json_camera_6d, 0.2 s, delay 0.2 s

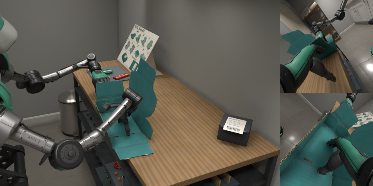R -70 151 1242, 5 89 45, -35 -41 84, 96, tips 16 -7 123, 21 106 124, 4 106 125, -13 107 121, -28 105 102. L -206 9 1452, 17 99 3, -38 4 92, 96, tips 15 12 123, 21 -106 124, 4 -106 125, -13 -106 121, -28 -104 102. Base. Camera 1452, 1 -91 -42
{"right": {"position": [-0.070, 0.151, 1.242], "rotation": [-0.935, 0.201, -0.292, -0.351, -0.407, 0.843], "gripper": 0.096, "thumb": [0.016, -0.007, 0.123], "index": [0.021, 0.106, 0.124], "middle": [0.004, 0.106, 0.125], "ring": [-0.013, 0.107, 0.121], "little": [-0.028, 0.105, 0.102]}, "left": {"position": [-0.206, 0.009, 1.452], "rotation": [-0.909, 0.165, -0.382, -0.381, 0.041, 0.924], "gripper": 0.096, "thumb": [0.015, 0.012, 0.123], "index": [0.021, -0.106, 0.124], "middle": [0.004, -0.106, 0.125], "ring": [-0.013, -0.106, 0.121], "little": [-0.028, -0.104, 0.102]}, "base": [0.000, 0.000, 0.000]}

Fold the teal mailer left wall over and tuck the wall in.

{"right": {"position": [-0.070, 0.162, 1.245], "rotation": [-0.935, 0.191, -0.300, -0.353, -0.392, 0.850], "gripper": 0.096, "thumb": [0.015, -0.007, 0.123], "index": [0.021, 0.106, 0.124], "middle": [0.004, 0.108, 0.125], "ring": [-0.013, 0.107, 0.121], "little": [-0.028, 0.104, 0.102]}, "left": {"position": [-0.171, -0.010, 1.418], "rotation": [-0.929, 0.146, -0.341, -0.297, 0.256, 0.920], "gripper": 0.074, "thumb": [0.015, -0.004, 0.125], "index": [0.021, -0.093, 0.125], "middle": [0.004, -0.093, 0.125], "ring": [-0.013, -0.092, 0.121], "little": [-0.028, -0.096, 0.106]}, "base": [0.000, 0.000, 0.000]}
